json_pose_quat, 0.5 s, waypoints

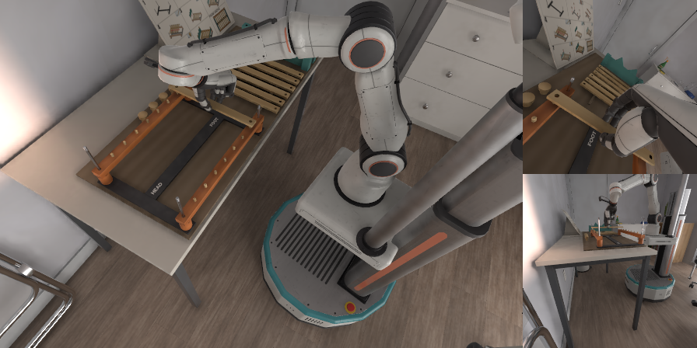R 589 123 895, 1 -5 -100, 16 -99 5, 22, tips 21 46 176, 33 88 178, 8 89 178, -14 61 79, -31 60 72. Base. Camera 60 635 1617, 27 -46 -84, -79 -61 8
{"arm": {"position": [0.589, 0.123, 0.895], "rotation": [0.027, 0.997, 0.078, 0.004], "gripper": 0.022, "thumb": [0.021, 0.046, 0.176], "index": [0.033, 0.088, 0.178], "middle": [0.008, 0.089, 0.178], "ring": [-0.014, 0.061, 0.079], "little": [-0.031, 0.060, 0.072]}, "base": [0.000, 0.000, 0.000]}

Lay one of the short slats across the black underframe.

{"arm": {"position": [0.588, 0.123, 0.885], "rotation": [0.028, 0.997, 0.078, 0.002], "gripper": 0.008, "thumb": [0.025, 0.080, 0.164], "index": [0.031, 0.070, 0.172], "middle": [0.008, 0.073, 0.171], "little": [-0.030, 0.059, 0.073]}}
